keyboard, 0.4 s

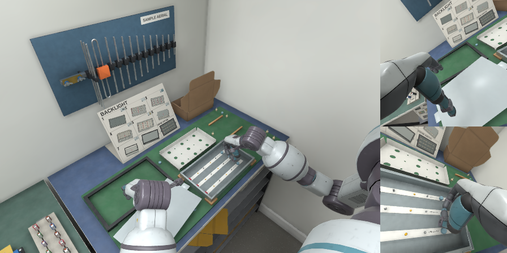R 217 902 809, 0 100 0, -36 1 93, 2, tips 24 41 133, 27 71 136, 9 56 79. L -162 773 449, 0 100 1, 71 0 -70, 119, tips 21 14 152, 30 -130 154, 6 -130 154. Base. Camera 1783, 1 65 76, 100 -1 0

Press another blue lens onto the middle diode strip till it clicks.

R> f7 s1 e1 x2 index 1 1 0
